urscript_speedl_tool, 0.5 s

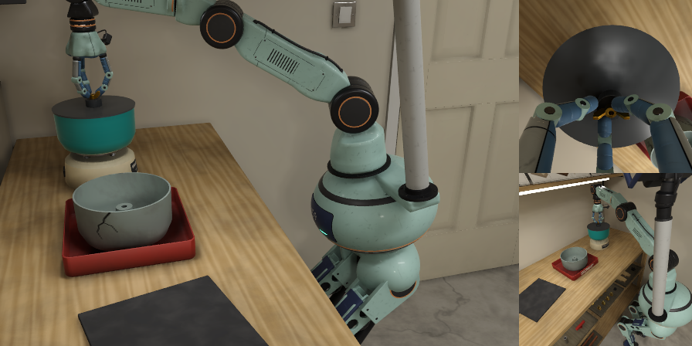R -425 350 1377, 0 100 1, 63 1 -77, 20, tips 0 -19 146, 15 9 145, -16 8 146. Base. Camera 585, 0 38 92, 100 0 0

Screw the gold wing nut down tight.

speedl(in_tool([0.007, 0.000, 0.001, 0.00, 0.01, 0.66]), a=5)
rq_move(211)
set_thumb([0.000, 0.000, 0.000])
set_index([0.000, 0.000, 0.000])
set_middle([0.000, 0.000, 0.000])
set_base([0.000, 0.000, 0.000])
